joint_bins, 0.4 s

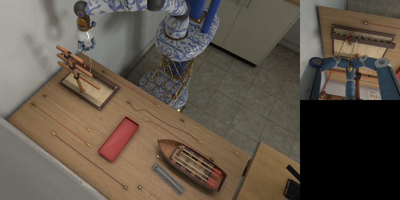R joints 0 49 -57 78 46 67 -128, 553 -307 232, 15 -8 -99, 37 93 -2, 3, tips 0 -10 133, 8 6 133, -7 5 133. Torso joints 589. Base. Camera 1043 387 1152, -42 -22 -88, -55 83 6

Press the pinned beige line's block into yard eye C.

131 106 140 114 114 118 63 37 128 133 123 123 126 119 133 126 120 128 128 128 128
